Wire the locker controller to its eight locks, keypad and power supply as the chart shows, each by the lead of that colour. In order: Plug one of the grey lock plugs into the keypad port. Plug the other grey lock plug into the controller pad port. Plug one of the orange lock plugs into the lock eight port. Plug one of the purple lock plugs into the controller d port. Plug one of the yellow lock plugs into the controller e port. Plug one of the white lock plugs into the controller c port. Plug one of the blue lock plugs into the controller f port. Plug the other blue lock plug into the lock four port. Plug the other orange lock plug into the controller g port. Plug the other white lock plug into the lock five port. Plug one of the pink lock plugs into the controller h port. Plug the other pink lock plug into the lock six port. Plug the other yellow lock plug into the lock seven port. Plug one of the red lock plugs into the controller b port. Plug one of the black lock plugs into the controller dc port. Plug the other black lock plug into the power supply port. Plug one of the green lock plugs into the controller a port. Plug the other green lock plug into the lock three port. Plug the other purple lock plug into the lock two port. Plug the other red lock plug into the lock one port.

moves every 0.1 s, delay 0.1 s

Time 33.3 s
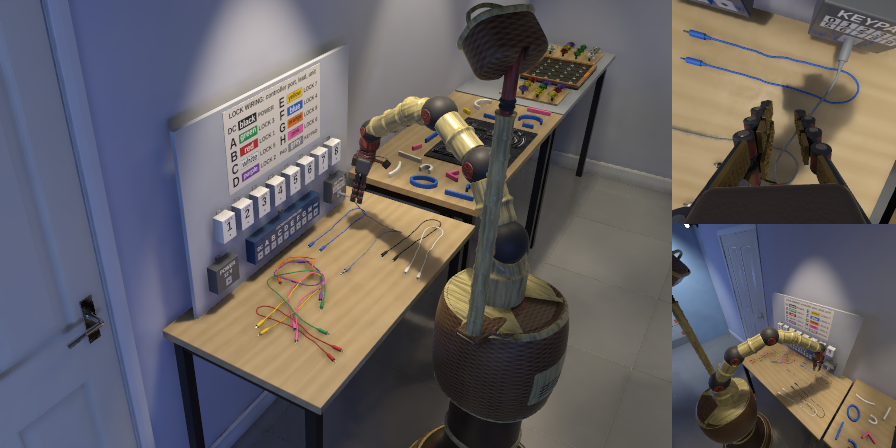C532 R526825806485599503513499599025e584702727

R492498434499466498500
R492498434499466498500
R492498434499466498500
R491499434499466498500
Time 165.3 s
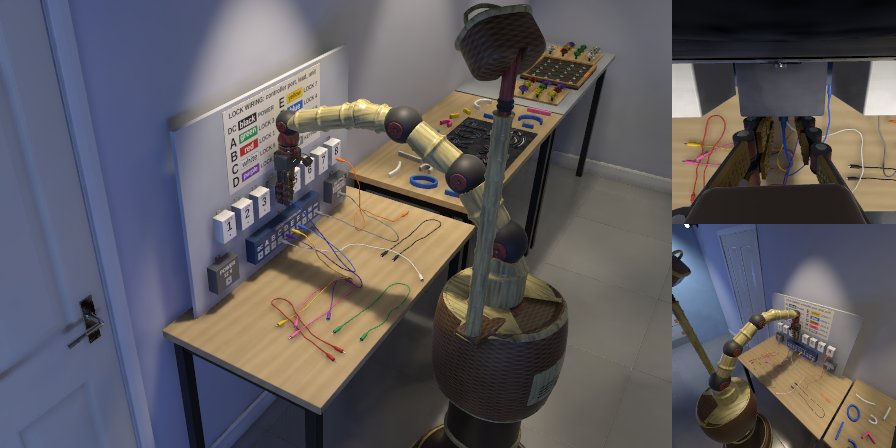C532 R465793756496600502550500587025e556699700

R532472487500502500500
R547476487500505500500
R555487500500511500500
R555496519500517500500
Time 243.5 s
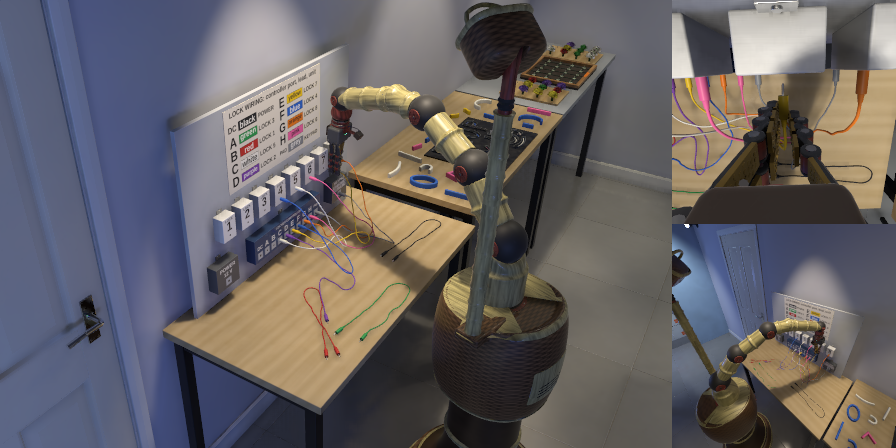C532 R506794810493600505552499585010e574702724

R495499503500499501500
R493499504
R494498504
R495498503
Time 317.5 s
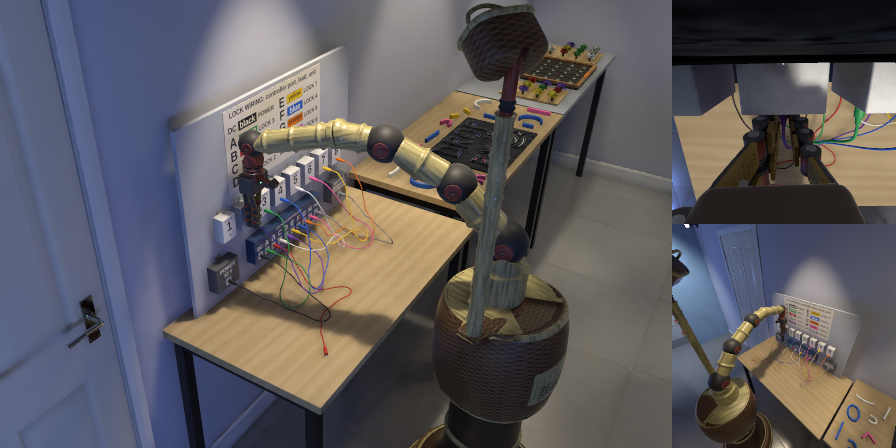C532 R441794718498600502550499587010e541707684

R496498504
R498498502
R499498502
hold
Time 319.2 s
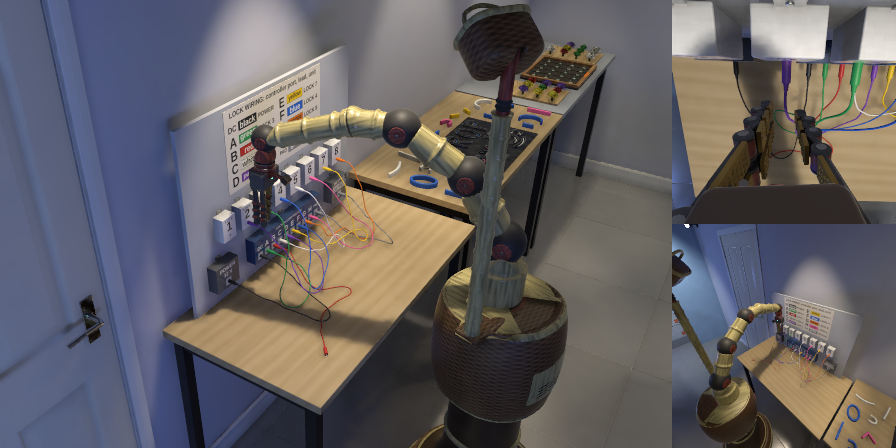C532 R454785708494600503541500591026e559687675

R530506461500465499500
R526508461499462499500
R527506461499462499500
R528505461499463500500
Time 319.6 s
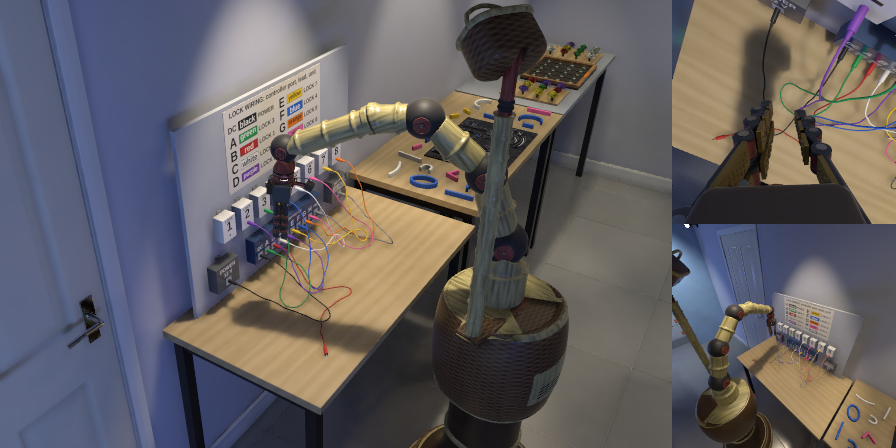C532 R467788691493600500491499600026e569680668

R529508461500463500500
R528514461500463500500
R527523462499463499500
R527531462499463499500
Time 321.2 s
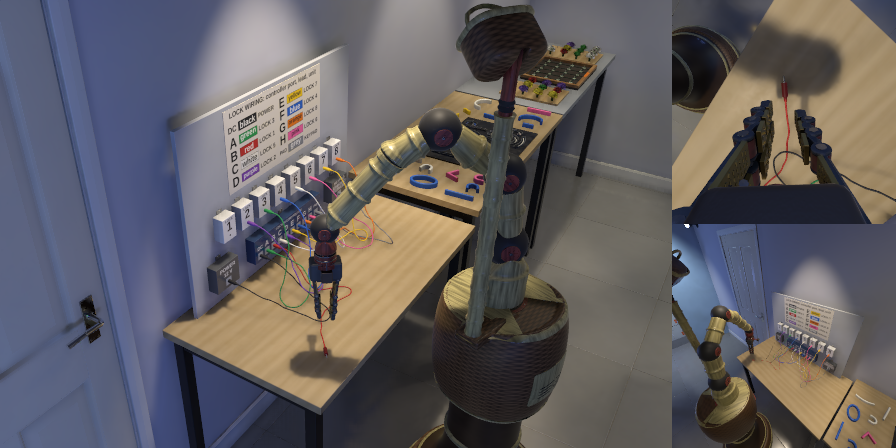C532 R500825644501600493401500488026e573681653

R501516499
R500533499500499501500
R501546499
R500548500499498501500
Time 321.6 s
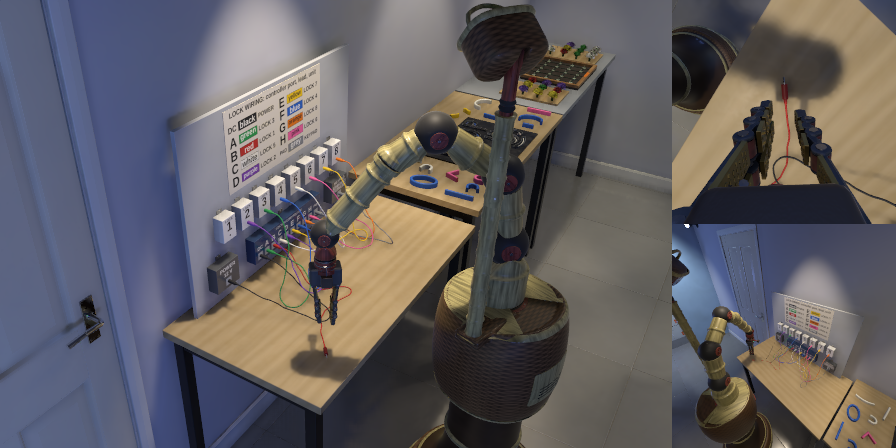C532 R499834644501600493401500487026e566687652

R501548500
R502542500
R503529499
R502516499
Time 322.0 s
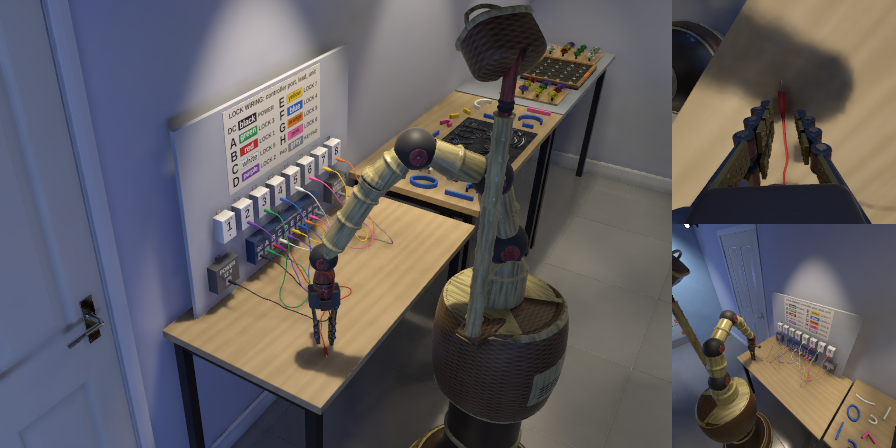C532 R499855643501600492401500485026e557698652

R501508500
R502506501
hold
Re486500498
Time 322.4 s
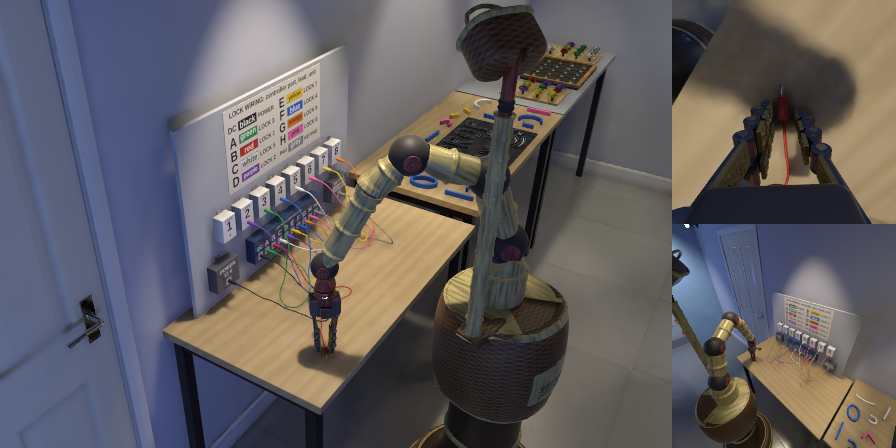C532 R499857643500600492401499485026e555699652

R501501500
hold
hold
R501501500500500500474
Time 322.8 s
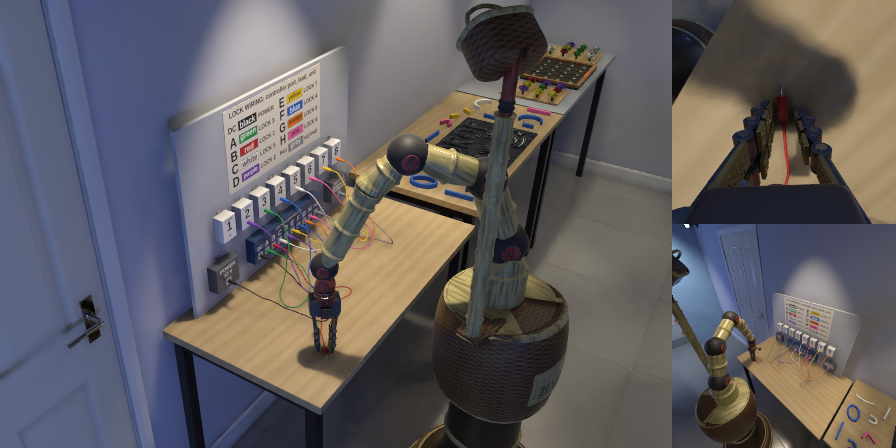C532 R499857643501600493401500485026e554699651

hold
hold
hold
hold
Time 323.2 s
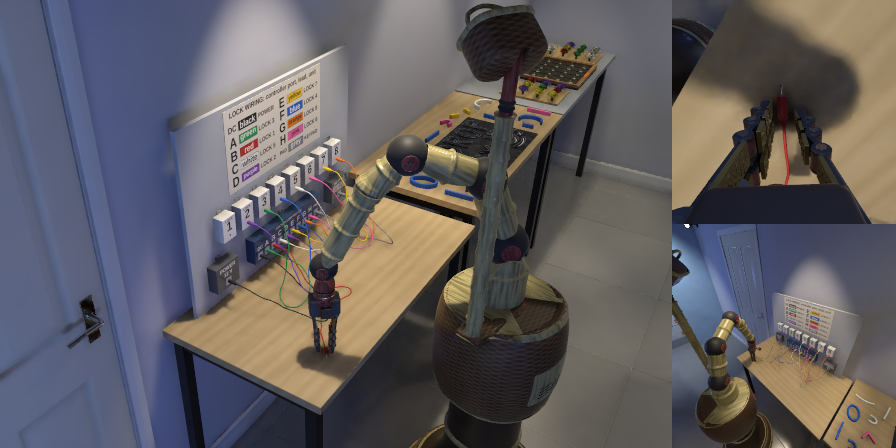C532 R499857643501600493401500485024e554699651

R500501500
hold
hold
hold
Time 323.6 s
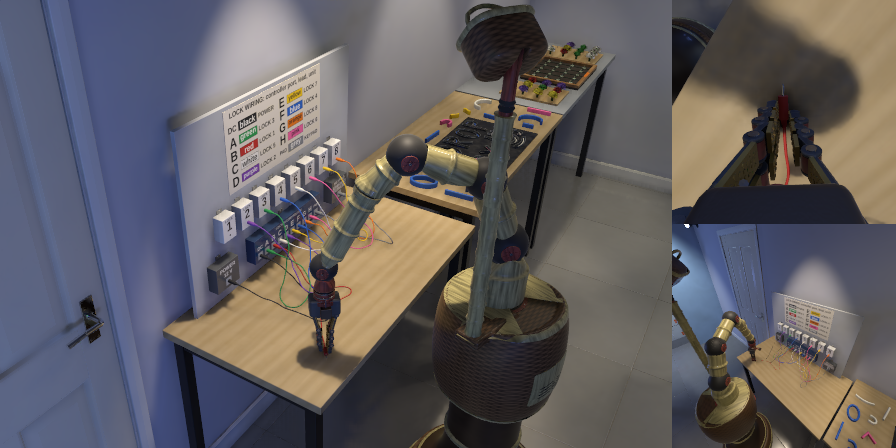C532 R499858643501600493401500486011e554699651

hold
hold
hold
R509486502
R519473505
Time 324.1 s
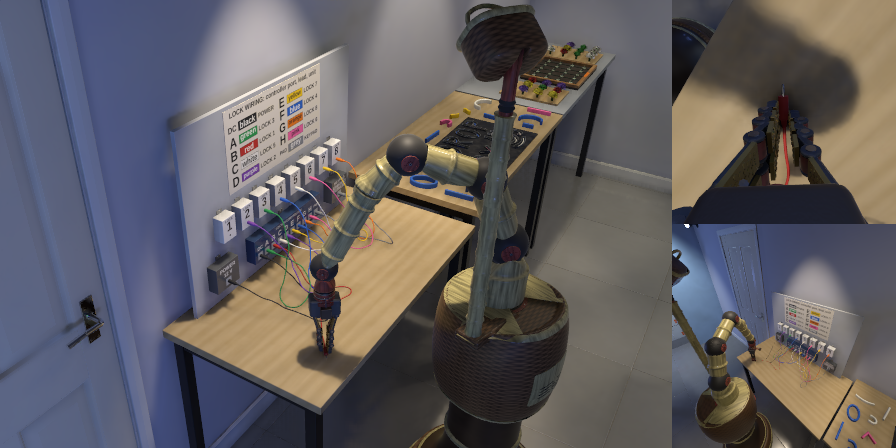C532 R499857643501600493401500485010e555698651

R535468511500501501500
R546470516500503500500
R537464521500511499500
R518455526500519499500
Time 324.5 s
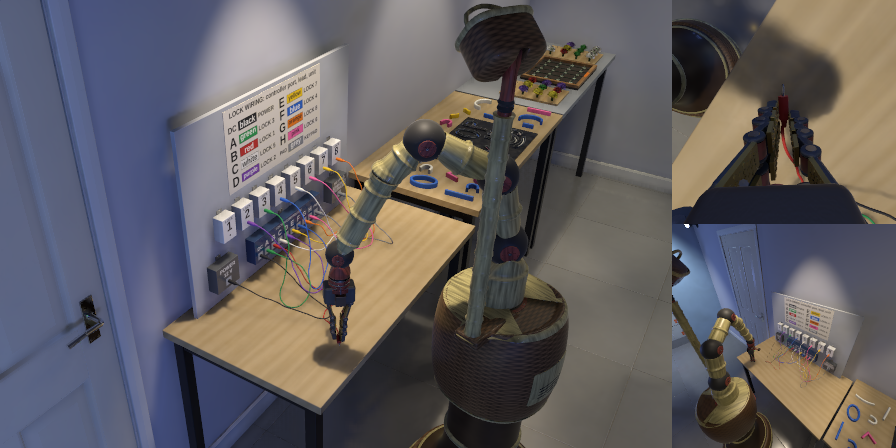C532 R514845649499600492401498489010e572685655

R498449528500524498500
R486449527501527498500
R476451526501531498500
R470455525501533499500
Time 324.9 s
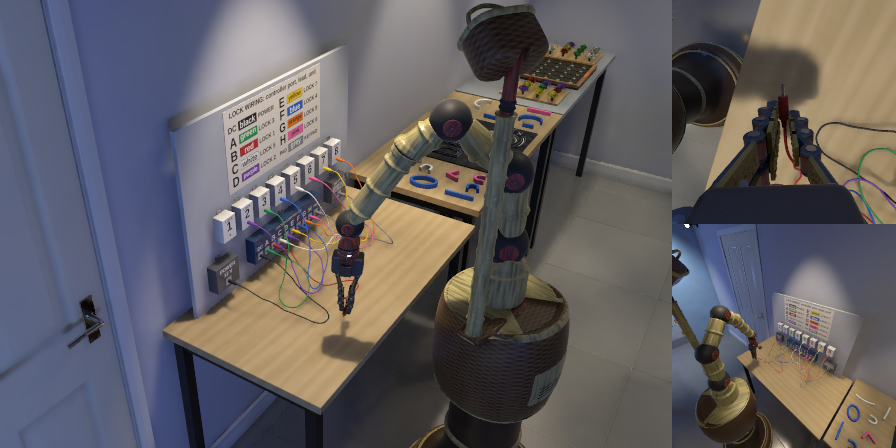C532 R512825660497600493403499525010e583675660

R464462524501534499500
R460470522501535500500
R457476519500536500500
R456479517500536500500
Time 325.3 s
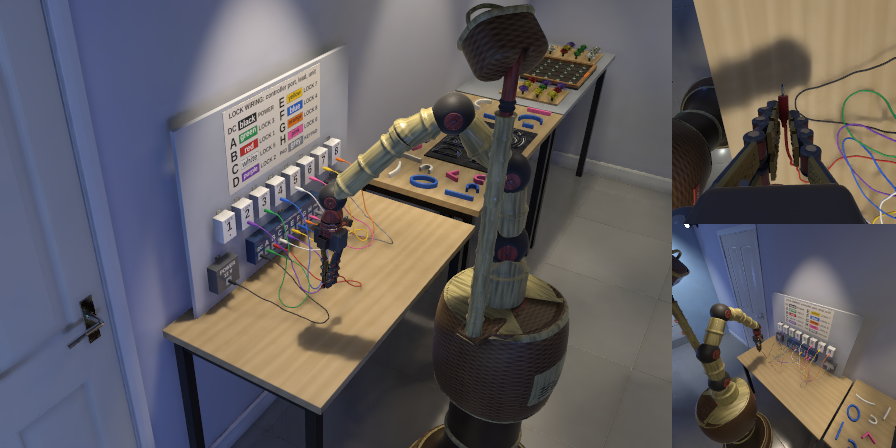C532 R494810670495600495432500573010e579675662

R456480517501535500500
R456480517501534501500
R456480517501535501500
R456480517500535501500
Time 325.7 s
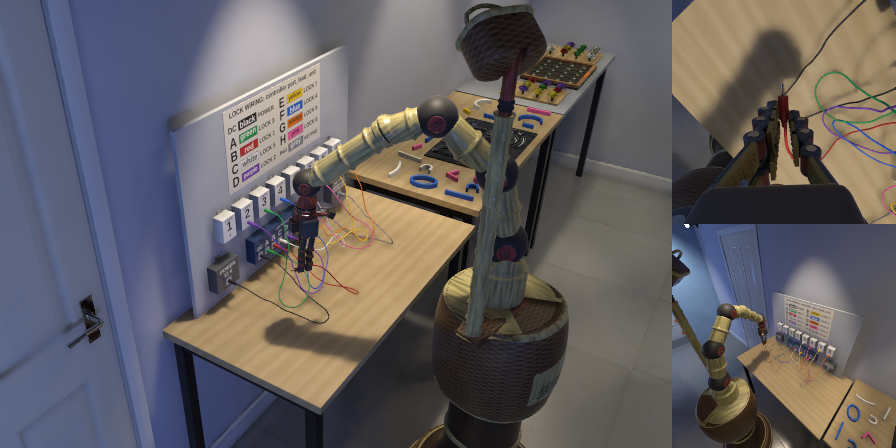C532 R477803677494600498470500595010e569680664

R456480517500535501500
R456480517500535501500
R456481518501535501500
R455484518501533500500
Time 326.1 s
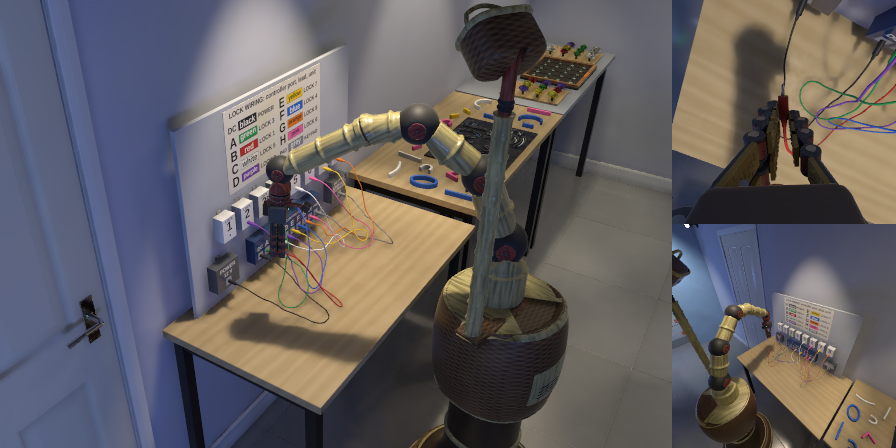C532 R458795684495600501521500598010e557687667

R456492520500526501500
R459500521500517501500
R469503518500508501500
R480501513
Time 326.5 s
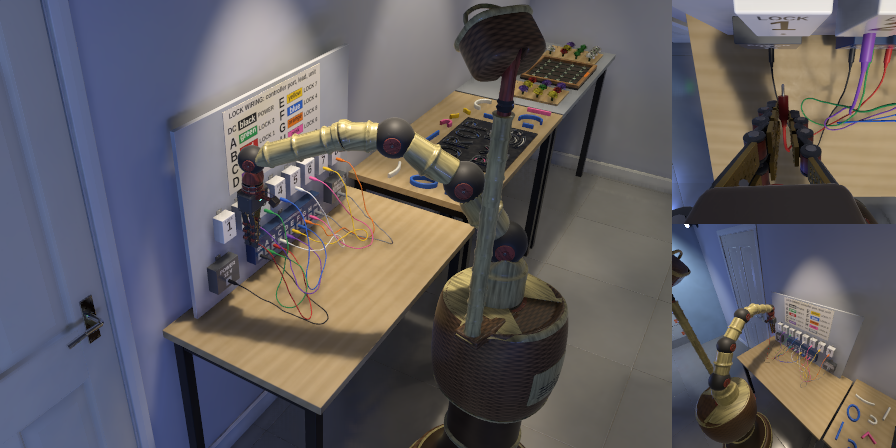C532 R438794693497600503552499585010e542701672

R492499506
R499497502
hold
hold
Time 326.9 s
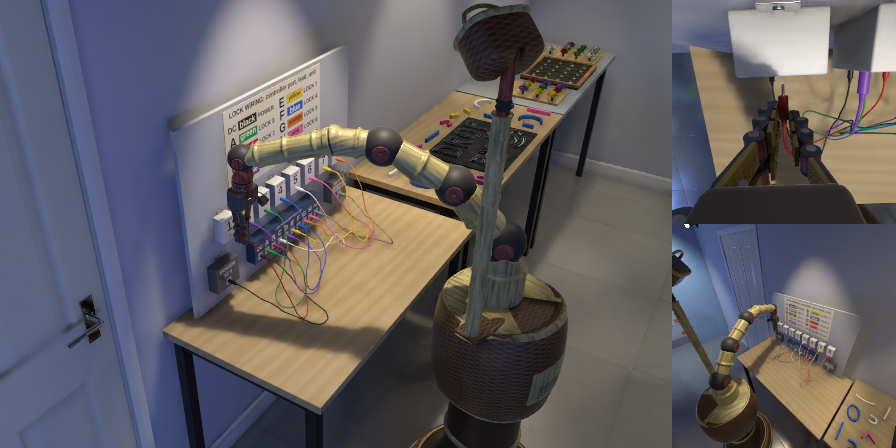C532 R435794695495600503552499585010e541703672

hold
R497499503
R494499505
R494499506499500501500
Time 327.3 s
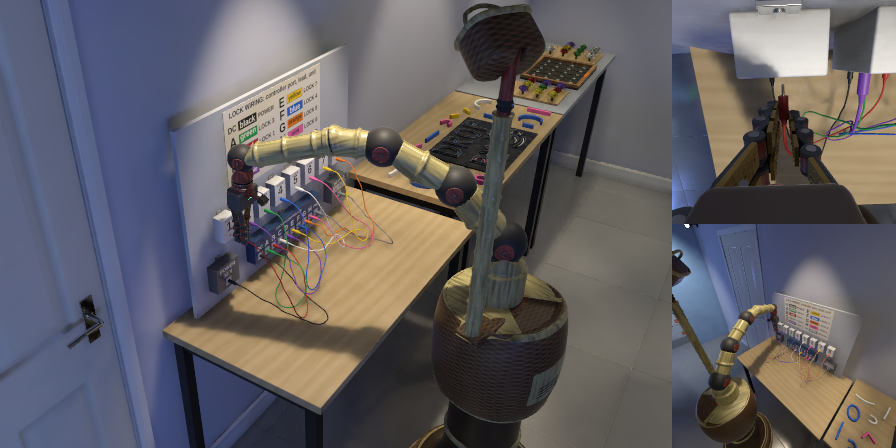C532 R434794696496600503552499585010e539706673

R495499504
R496497504
R495498504
R493498505
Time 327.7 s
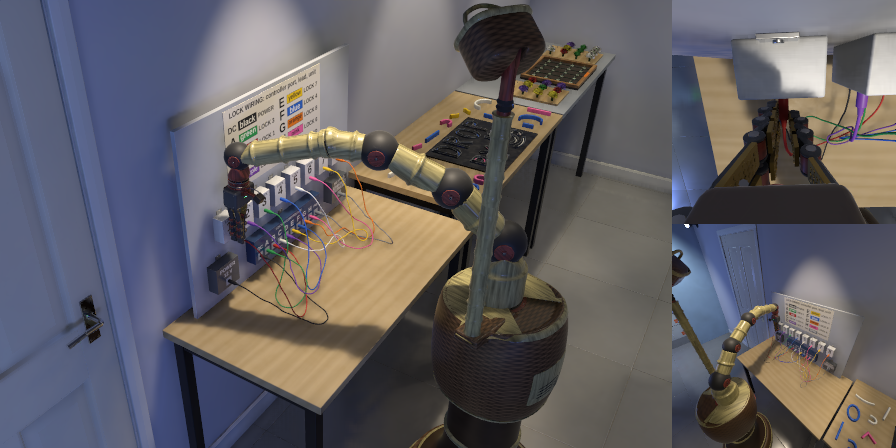C532 R431794697495600502552501585010e537709674

R492498506
R491497506
R490497507
hold
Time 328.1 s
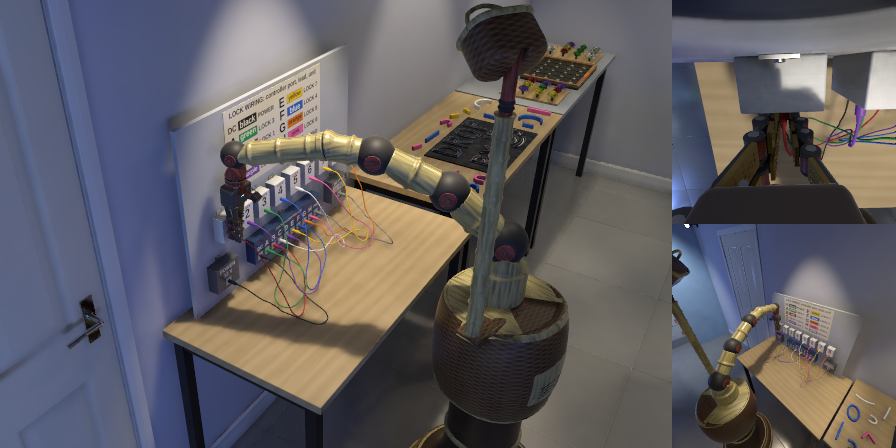C532 R429794699497600502552500585010e533714676

hold
R496498503
R499498502
hold
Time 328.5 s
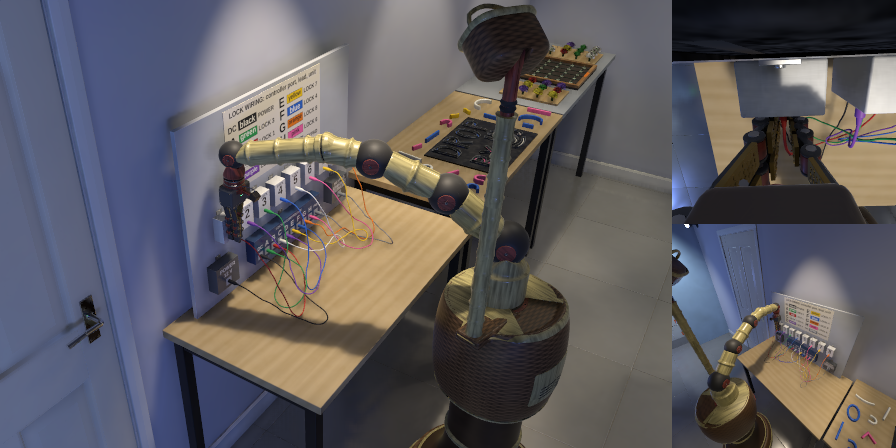C532 R429794699497600502552500585010e534714676

R499498502
R499498502
hold
R499498502501500501515
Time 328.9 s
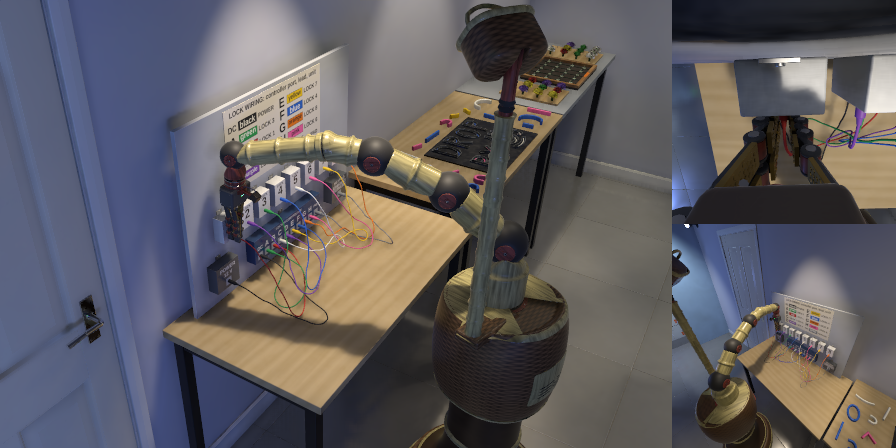C532 R429794699496600502552500586010e534712675

hold
hold
hold
hold
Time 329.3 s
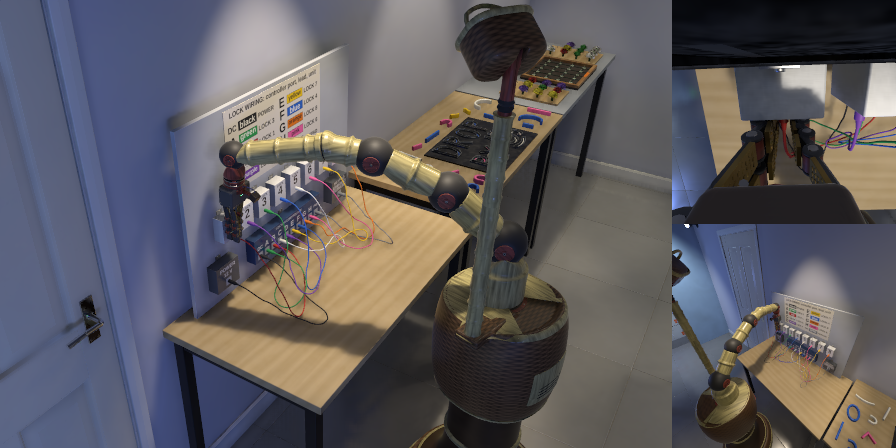C532 R428794700496600502552500586023e534712676

hold
R504495498
R513484493
R525473486
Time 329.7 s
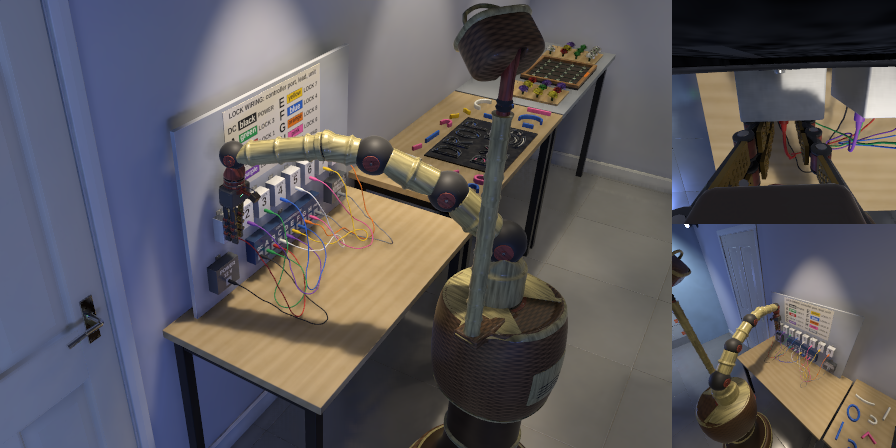C532 R429794699495600503552500586026e536709675

R538471477501500501500
R548479472501500502500
R553488474502500503500
R554494480503500504540
